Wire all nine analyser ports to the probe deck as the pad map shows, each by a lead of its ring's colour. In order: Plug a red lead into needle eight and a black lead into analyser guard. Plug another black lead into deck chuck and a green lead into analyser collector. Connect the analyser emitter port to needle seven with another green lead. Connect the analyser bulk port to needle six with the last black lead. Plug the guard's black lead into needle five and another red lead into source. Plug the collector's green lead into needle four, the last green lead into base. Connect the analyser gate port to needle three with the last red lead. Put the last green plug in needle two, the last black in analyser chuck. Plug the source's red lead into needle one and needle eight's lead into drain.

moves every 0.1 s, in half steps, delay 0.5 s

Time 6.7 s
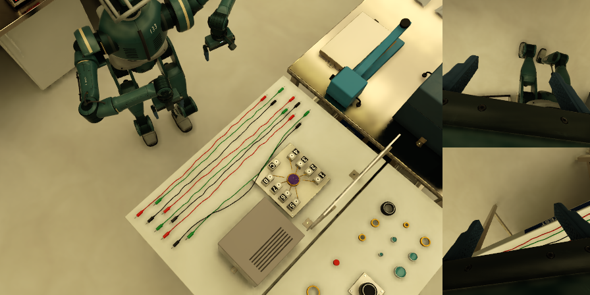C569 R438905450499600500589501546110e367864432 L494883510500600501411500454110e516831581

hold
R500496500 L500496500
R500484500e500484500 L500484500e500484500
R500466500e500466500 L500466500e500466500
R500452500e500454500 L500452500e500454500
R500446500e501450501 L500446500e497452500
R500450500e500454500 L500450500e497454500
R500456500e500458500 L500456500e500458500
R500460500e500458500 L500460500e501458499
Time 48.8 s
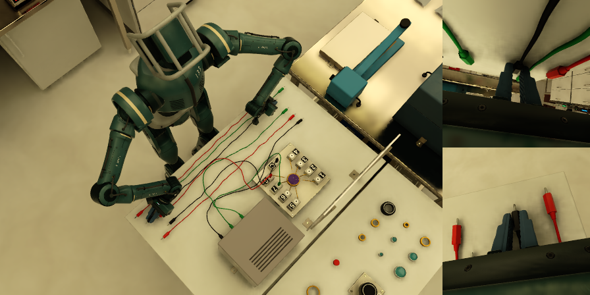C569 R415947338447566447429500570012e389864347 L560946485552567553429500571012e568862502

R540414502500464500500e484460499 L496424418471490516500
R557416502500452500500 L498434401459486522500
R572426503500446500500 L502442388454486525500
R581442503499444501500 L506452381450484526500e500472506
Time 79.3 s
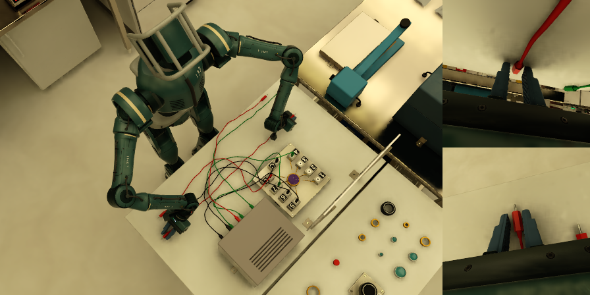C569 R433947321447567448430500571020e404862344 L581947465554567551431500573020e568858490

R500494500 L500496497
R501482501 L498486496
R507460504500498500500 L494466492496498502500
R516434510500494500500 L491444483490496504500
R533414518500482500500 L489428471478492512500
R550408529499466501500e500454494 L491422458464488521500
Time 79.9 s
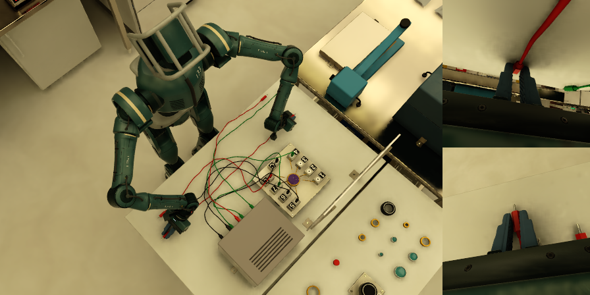C569 R433947321447567448430500572012e404862344 L581947465554567551431500573012e568858490

R570414540499452501500 L493426449452484526500
R587426548500442500500 L497434442448482528500
R599444553500438500500 L499446438448482528500
R603460552500436500500 L502456435450484529500e494486544
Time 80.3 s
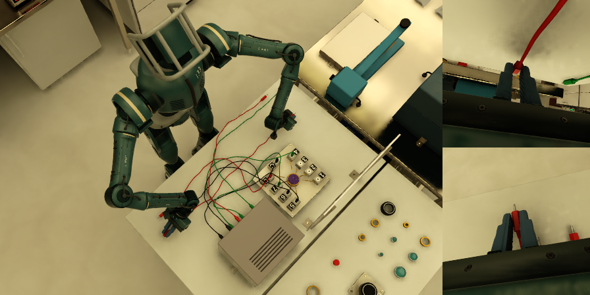C569 R435938322448567447428500570012e402859343 L580940463552569549430501572012e569854492

R606472552500436500500e552478500 L504464432448484528500e494492541
R606480552500434500500e550476500 L506470431448482528500e494502535
R609488552500434500500 L507478429448482528500e495510528
R613496550500434500500 L508484425448482528500e498514520
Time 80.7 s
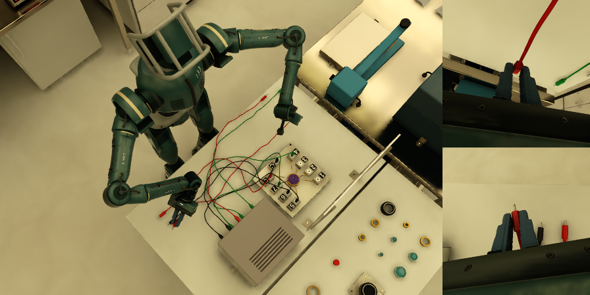C569 R450920330468567433410500543012e404850342 L579925453534590529422510561012e569846506

R617504549501434499500 L508492419448482528500e497518509
R621508547501436499500 L510498418448482528500
R624516541501442499500 L511510413448484528500
R625522534501450499500 L514526408448484528500
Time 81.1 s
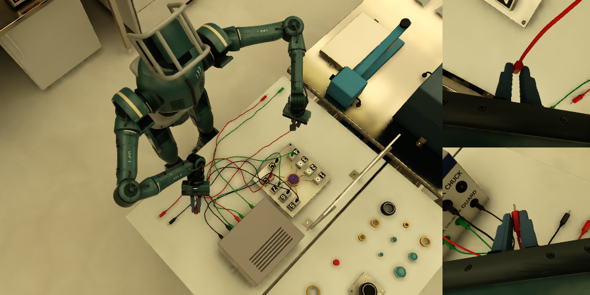C569 R472913341502567426400500497012e415846342 L579917438512599495412513546012e568844514

R616526523501466499500 L512542415459486522500
R601528508501484499500 L510556435479492510500
R575526494 L506556459492496503500
R545520485e533510515 L501544482
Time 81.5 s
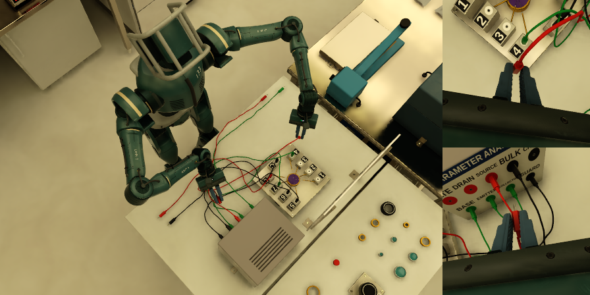C569 R497914352536567435413499451012e425844344 L581915421495591459405508529012e568848515

R522512485 L500526494
hold
hold
R500500500 L497500500
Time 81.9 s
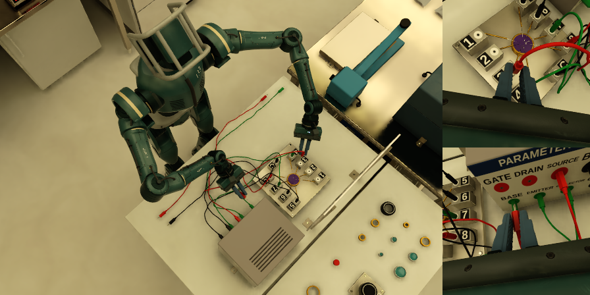C569 R521919357552567447429500430012e438847348 L584922404487575435402500519012e568859508

hold
R503500497 L500502500503502500500
R506500494499500499500 L500508500
R508500491 L499512499503500500500
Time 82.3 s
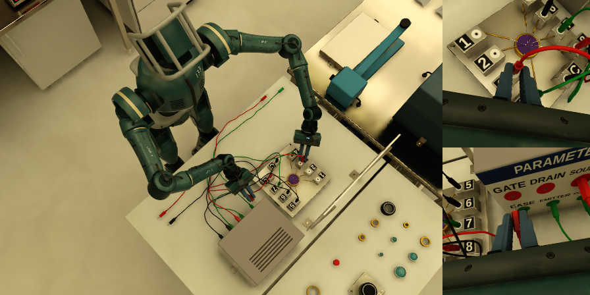C569 R528922355552567447429500430012e443848350 L584929402488574434402500518012e568862505

R508500491 L499512499
R508500491 L500512500
R510500490 L500514500
R511500488 L500516500
